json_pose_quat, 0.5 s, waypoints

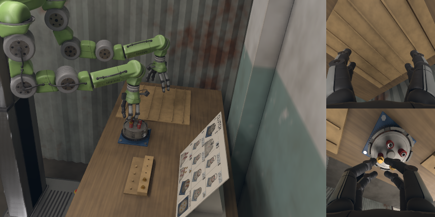R 489 -7 102, -8 -6 -100, 57 -82 0, 16, tips 18 -16 147, 18 16 146, -18 16 147, -18 -16 147. L 593 342 121, 0 0 -100, -71 71 0, 126, tips 18 76 146, 18 -76 146, -18 -71 147, -18 72 147. Base. Camera 716 -1354 975, -4 86 -51, 99 9 8
{"right": {"position": [0.489, -0.007, 0.102], "rotation": [0.015, 0.953, 0.298, -0.047], "gripper": 0.016, "thumb": [0.018, -0.016, 0.147], "index": [0.018, 0.016, 0.146], "middle": [-0.018, 0.016, 0.147], "ring": [-0.018, -0.016, 0.147]}, "left": {"position": [0.593, 0.342, 0.121], "rotation": [0.001, 0.384, -0.923, 0.001], "gripper": 0.126, "thumb": [0.018, 0.076, 0.146], "index": [0.018, -0.076, 0.146], "middle": [-0.018, -0.071, 0.147], "ring": [-0.018, 0.072, 0.147]}, "base": [0.000, 0.000, 0.000]}

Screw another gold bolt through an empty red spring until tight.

{"right": {"position": [0.489, -0.008, 0.102], "rotation": [0.017, 0.937, 0.345, -0.048], "gripper": 0.009, "thumb": [0.018, -0.011, 0.147], "index": [0.018, 0.013, 0.147], "middle": [-0.018, 0.011, 0.147], "ring": [-0.018, -0.011, 0.147]}, "left": {"position": [0.593, 0.342, 0.122]}}
